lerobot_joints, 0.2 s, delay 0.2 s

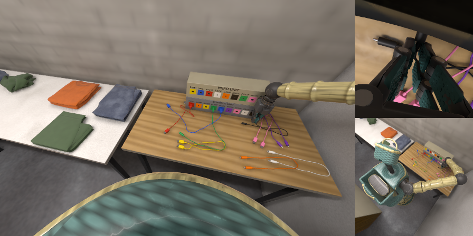R joints 114 40 41 94 -71 -57 36, 794 -304 62, 0 0 -100, 7 -100 0, 9. Torso joints 676. Base. Camera 123 22 702, 63 19 -76, 30 -96 0
{"j1.pos": 113.6, "j2.pos": 40.1, "j3.pos": 40.6, "j4.pos": 93.6, "j5.pos": -70.9, "j6.pos": -57.1, "j7.pos": 36.0, "grip.pos": 8, "t1.pos": 676.3, "forward.pos": 0.0, "left.pos": 0.0, "turn_left.pos": 0.0}

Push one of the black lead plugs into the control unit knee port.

{"j1.pos": 113.7, "j2.pos": 40.2, "j3.pos": 40.5, "j4.pos": 93.7, "j5.pos": -71.4, "j6.pos": -56.4, "j7.pos": 36.1, "grip.pos": 8, "t1.pos": 676.4, "forward.pos": -0.3, "left.pos": 0.0, "turn_left.pos": 0.0}
